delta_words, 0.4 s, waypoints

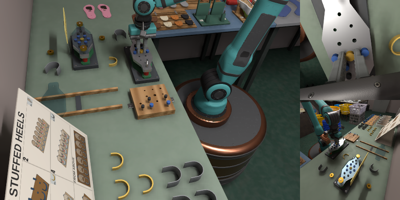R 7 668 947, 0 100 0, -97 0 -26, 17. Camera 1512, 5 72 69, 100 -7 0

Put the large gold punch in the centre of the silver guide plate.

R right 10 up 41 near 63 tipaway 0 open 15
